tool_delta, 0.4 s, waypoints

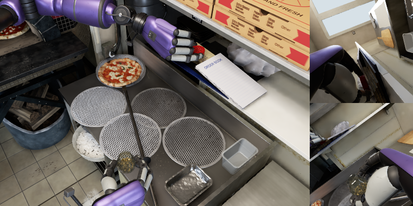R -108 917 553, -8 34 94, 100 0 8, 65, tips 26 34 218, 41 124 220, 11 125 219, -18 76 98, -39 73 89. L 177 680 973, 93 31 21, -22 0 97, 32, tips 26 -41 218, 26 -119 219, 11 -79 110, -17 -75 98, -39 -73 89. Camera 2106, 0 72 69, 100 0 0

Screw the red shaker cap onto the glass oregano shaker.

R501500499500500500485t503526495i499487497m499487496r500501500l501499500 L510471444503501501484t502474494i504526493m500500500r500500499l501501500
